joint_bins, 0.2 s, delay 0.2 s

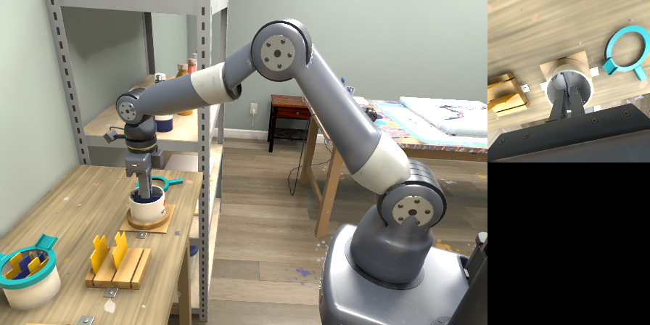R joints -6 53 58 0 69 -15, 635 57 86, 0 0 -100, 35 -94 0, 10. Torso joints 511. Camera 194 591 536, 29 -83 -47, -93 -36 6

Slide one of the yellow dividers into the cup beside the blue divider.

128 123 126 128 135 130 23 128
